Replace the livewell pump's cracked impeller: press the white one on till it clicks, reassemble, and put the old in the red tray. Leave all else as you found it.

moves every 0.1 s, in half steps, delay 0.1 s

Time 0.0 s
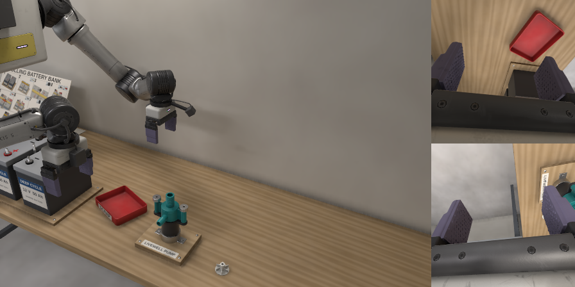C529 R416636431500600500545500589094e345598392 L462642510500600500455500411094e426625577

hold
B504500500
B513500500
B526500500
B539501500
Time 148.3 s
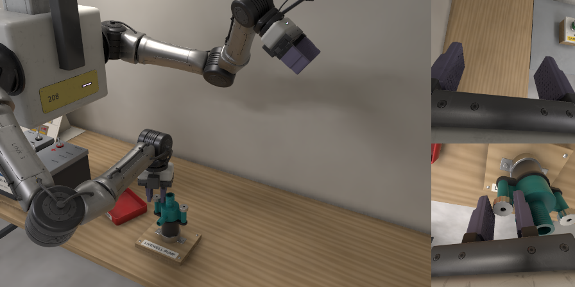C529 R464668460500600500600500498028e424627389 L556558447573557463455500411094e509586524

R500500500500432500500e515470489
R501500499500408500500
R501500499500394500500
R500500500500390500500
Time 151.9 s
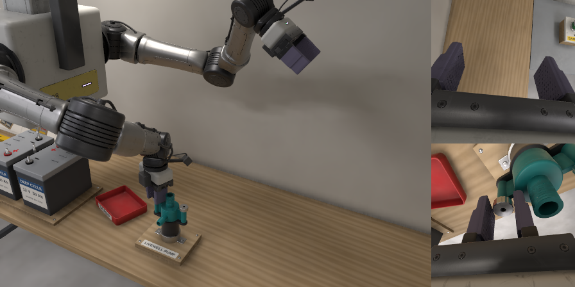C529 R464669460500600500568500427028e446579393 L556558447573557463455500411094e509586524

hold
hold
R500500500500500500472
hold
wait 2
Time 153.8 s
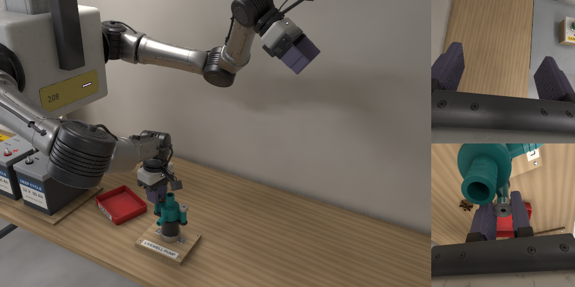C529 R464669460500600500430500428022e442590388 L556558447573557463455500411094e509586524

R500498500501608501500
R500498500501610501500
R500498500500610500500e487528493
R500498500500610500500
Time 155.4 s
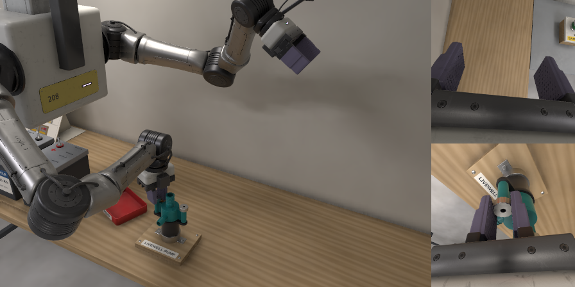C529 R464669460500600500583500556022e427621387 L556558447573557463455500411094e509586524

R500498500500580500500
R500498500500554500500
R500498500500524500500
hold
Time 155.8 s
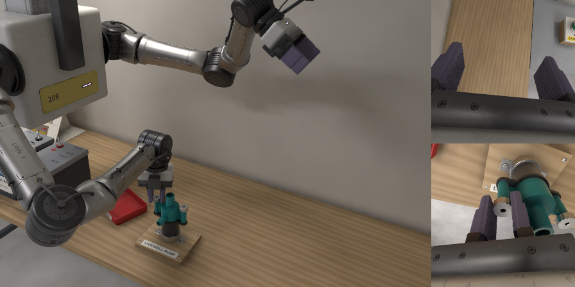C529 R464669460500600500600500499022e424627389 L556558447573557463455500411094e509586524

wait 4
R500496500
hold
hold
R500496500500500500510
R500496500500500500506
hold
hold
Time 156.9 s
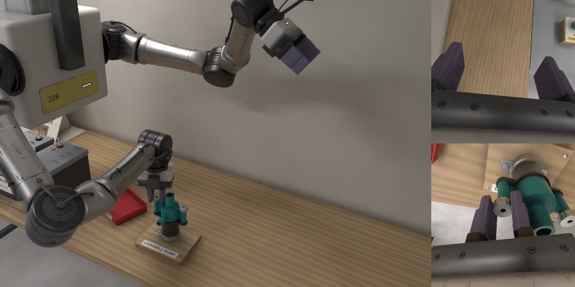C529 R464669460500600500600500496022e424628389 L556558447573557463455500411094e509586524

hold
hold
R499500499500484500500
R500500500500456500500
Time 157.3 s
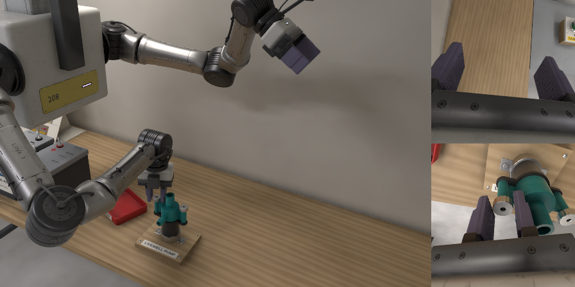C529 R464668460500600500600500496028e424627389 L556558447573557463455500411094e509586524

R501500499500428500500e515468489
R500500500500406500500
R501500499500394500500
R500500500501390501500e522458491
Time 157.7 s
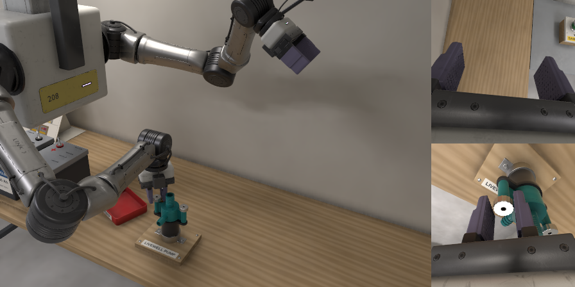C529 R464668460500600500589500545028e427622387 L556558447573557463455500411094e509586524

R500500500501390501500
R500498500500390500500
R500498500500390500500e520460496
R500500500500390500500
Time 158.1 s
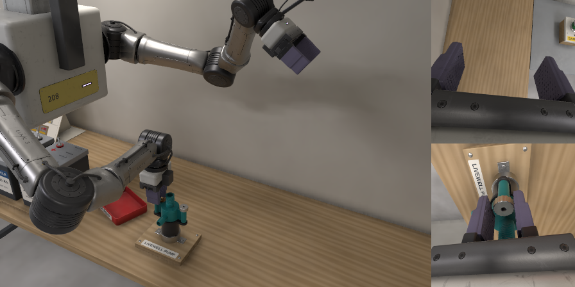C529 R464669460500600500536500593028e431613386 L556558447573557463455500411094e509586524

R500500500501390499500
R499500501500390500500
R500500500500390500500e520460502
R503500500500390500500
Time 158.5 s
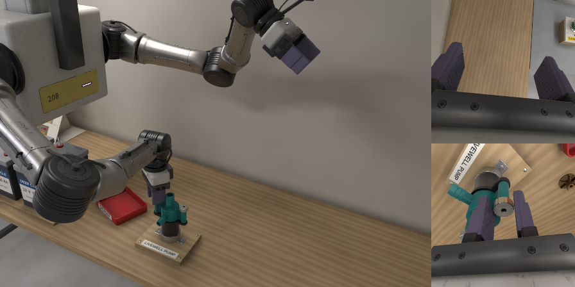C529 R464669460500600500446500584028e435605385 L556558447573557463455500411094e509586524

R501498499500392500500
R500498500500392500500
R499500501500390500500
R500500500500390500500e516464509
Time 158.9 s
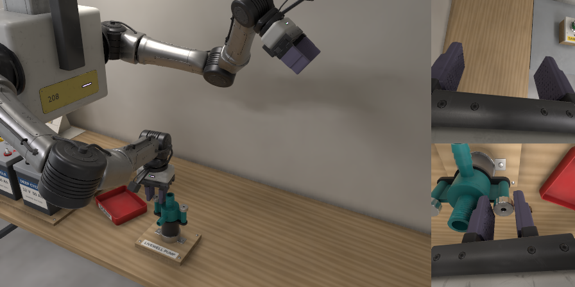C529 R464668460500600500401500517028e438598386 L556558447573557463455500411094e509586524

R500500500500390500500
R501500501500390500500
R500500500500390500500
R500498500500390500500e513466509
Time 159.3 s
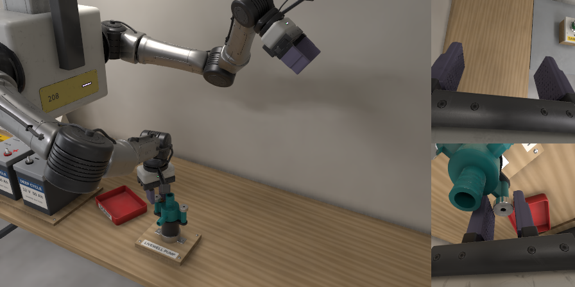C529 R465669460500600500422500438028e442591388 L556558447573557463455500411094e509586524

R500500500500400500500
R500500500500416500500
R500500500500442500500
R500500500500474500500
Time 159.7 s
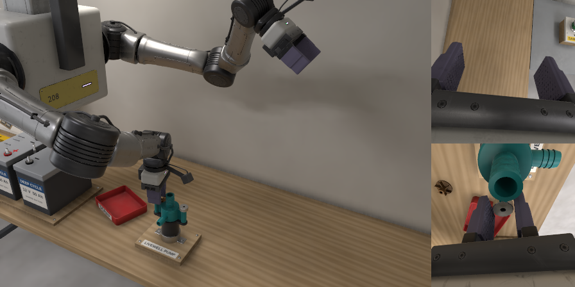C529 R464669460500600500485500401028e444585390 L556558447573557463455500411094e509586524

R500500500
hold
R500500500500500500500
hold
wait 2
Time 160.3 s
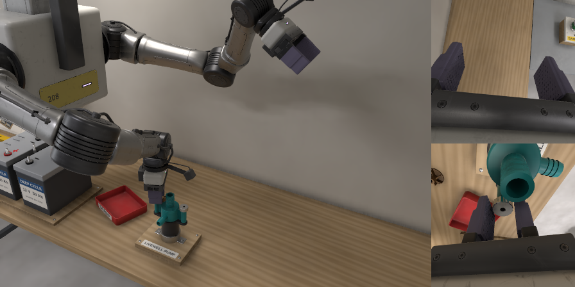C529 R464669460500600500497500400028e444584391 L556558447573557463455500411094e509586524

hold
hold
R500502500
hold
hold
hold
R500500500500500500472
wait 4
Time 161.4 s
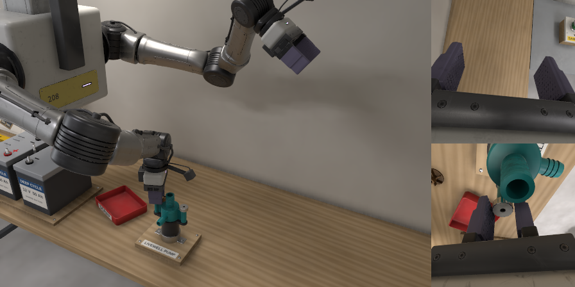C529 R464669460500600500497500400027e444584391 L556558447573557463455500411094e509586524

hold
R500498500500514500500
R500498500500542500500
R500498500500568500500
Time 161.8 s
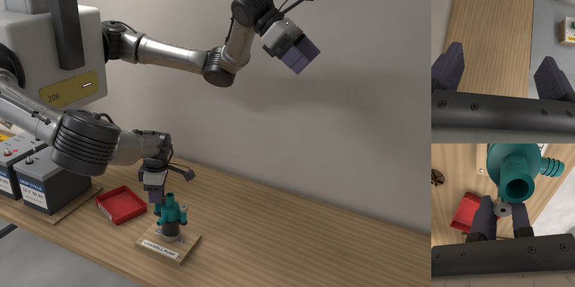C529 R464669460500600500492500400022e444585390 L556558447573557463455500411094e509586524

R500498500500588500500e493518493
R500498500500600500500
R500498500500602500500
R500498500500602500500
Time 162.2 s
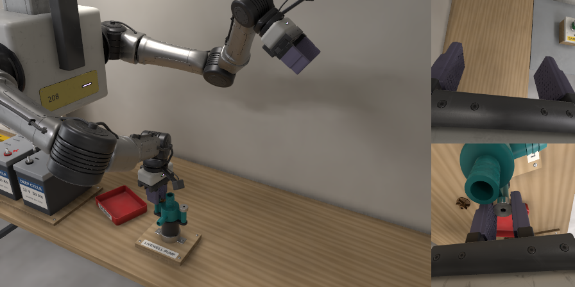C529 R464669460500600500435500424022e442589389 L556558447573557463455500411094e509586524

R500498500500604500500
R500498500500604500500e488524492
R500498500500602500500
R500498500500602500500
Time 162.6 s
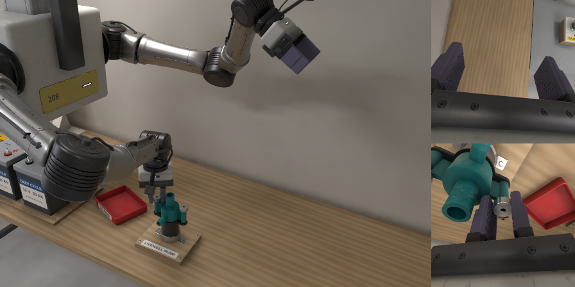C529 R464669460500600500400500492022e439596387 L556558447573557463455500411094e509586524

R500498500500604500500
R500498500500590500500e488522495
R500498500500562500500
R500498500500542500500
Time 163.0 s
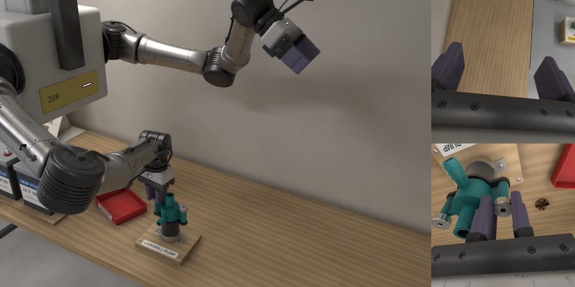C529 R464669460500600500420500560022e437602386 L556558447573557463455500411094e509586524

R500500500500482500500
hold
hold
hold
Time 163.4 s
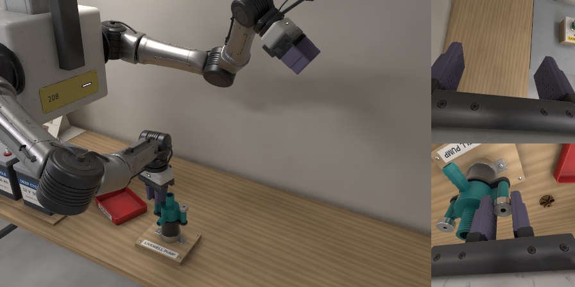C529 R464669460500600500422500563022e437602386 L556558447573557463455500411094e509586524

hold
R500500500500526500500
R500500500500552500500
R500500500500540500500
R500500500500516500500
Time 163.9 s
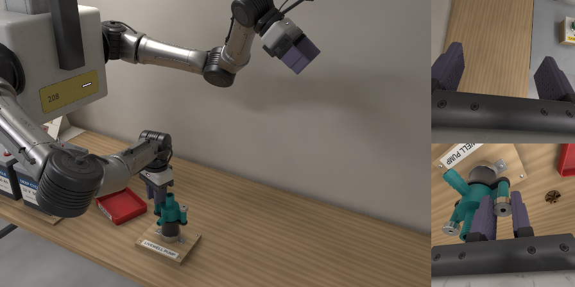C529 R464669460500600500434500575022e436604386 L556558447573557463455500411094e509586524

R500500500500506500500
hold
R500500500500504500510
R500500500500504500506
hold
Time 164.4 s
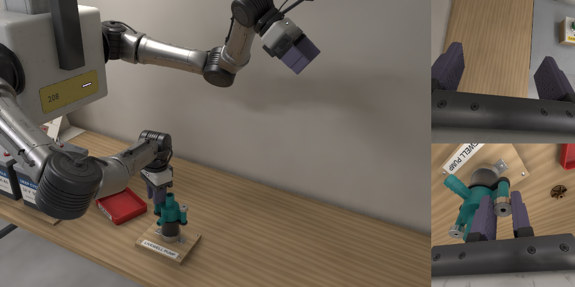C529 R464669460500600500438500579022e435605386 L556558447573557463455500411094e509586524

hold
R500496500
R500478503
R500460508
